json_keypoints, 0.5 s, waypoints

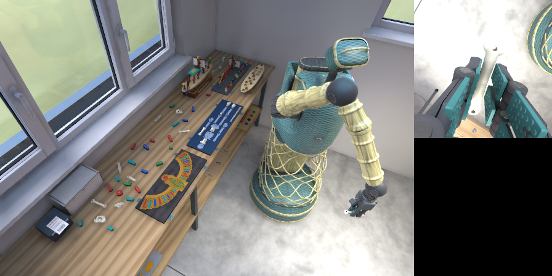R 606 131 79, 0 0 -100, -100 4 0, 16. Base. Camera 1322 -602 1348, -68 -3 -73, -6 100 1
{"arm": {"points": [606.0, 131.1, 198.8, 624.5, 130.6, 78.8, 588.0, 131.9, 78.8]}, "base": [0.0, 0.0, 0.000]}

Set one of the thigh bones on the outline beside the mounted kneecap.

{"arm": {"points": [606.2, 130.5, 199.0, 623.5, 130.2, 79.0, 589.3, 131.4, 79.0]}, "base": [0.7, 0.0, -0.089]}
